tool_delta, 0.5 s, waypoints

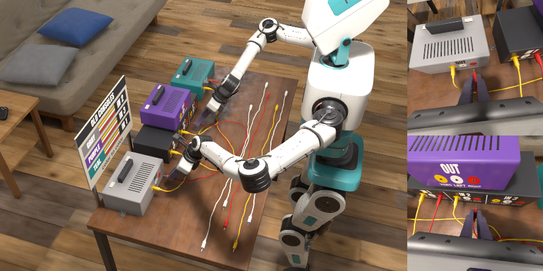R -33 1284 1402, -53 85 1, 30 17 94, 11. L -135 1283 1086, -48 86 16, 31 0 95, 11. Base. Camera 1343, 0 70 72, 100 1 0

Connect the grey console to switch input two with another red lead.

R519500512500500500489 L517500513500500500489 B500500500
